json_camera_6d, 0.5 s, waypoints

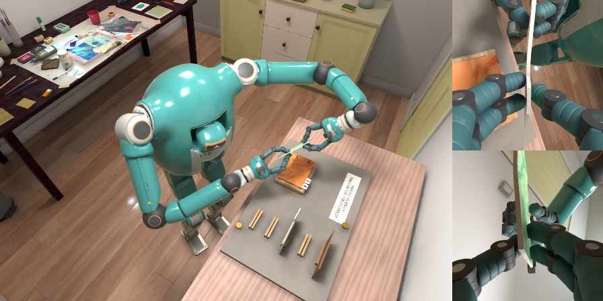R 225 13 1130, 88 -47 5, -47 -88 2, 0, tips 0 -9 145, 12 6 147, -12 8 146. L 303 -29 1141, -65 40 64, -48 -87 5, 2, tips 0 10 145, 12 -9 146, -12 -9 147. Base. Camera 1100, 0 -64 -77
{"right": {"position": [0.225, 0.013, 1.130], "rotation": [-0.038, 0.038, 0.999, -0.466, -0.884, 0.016], "gripper": 0.000, "thumb": [0.000, -0.009, 0.145], "index": [0.012, 0.006, 0.147], "middle": [-0.012, 0.008, 0.146]}, "left": {"position": [0.303, -0.029, 1.141], "rotation": [-0.581, 0.277, -0.765, -0.484, -0.874, 0.050], "gripper": 0.002, "thumb": [0.000, 0.010, 0.145], "index": [0.012, -0.009, 0.146], "middle": [-0.012, -0.009, 0.147]}, "base": [0.000, 0.000, 0.000]}

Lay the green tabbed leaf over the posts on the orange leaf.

{"right": {"position": [0.239, 0.064, 1.169], "rotation": [-0.199, -0.363, 0.910, -0.230, -0.886, -0.404], "gripper": 0.000, "thumb": [0.000, 0.000, 0.141], "index": [0.012, -0.001, 0.143], "middle": [-0.012, 0.002, 0.143]}, "left": {"position": [0.319, -0.033, 1.128], "rotation": [-0.521, 0.309, -0.796, -0.716, -0.666, 0.210], "gripper": 0.034, "thumb": [0.000, 0.026, 0.145], "index": [0.012, -0.024, 0.146], "middle": [-0.012, -0.025, 0.147]}, "base": [0.000, 0.000, 0.000]}
